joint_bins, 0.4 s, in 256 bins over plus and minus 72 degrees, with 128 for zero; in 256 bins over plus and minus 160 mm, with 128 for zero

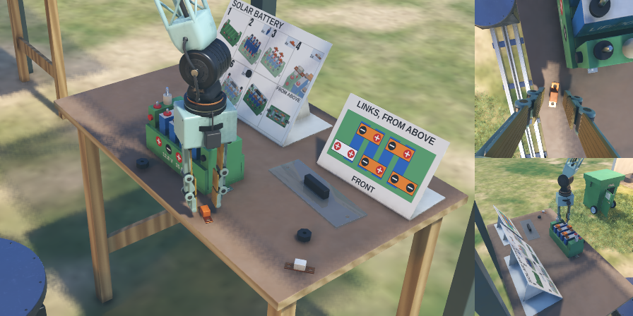R joints 60 55 101 -1 24 48, 418 -690 846, -1 -1 -100, 95 -30 0, 44. Torso joints 231. Base. Camera -320 -1713 1787, 53 65 -55, 79 -61 3

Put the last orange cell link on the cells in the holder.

128 130 127 128 127 128 5 128 128 128 128
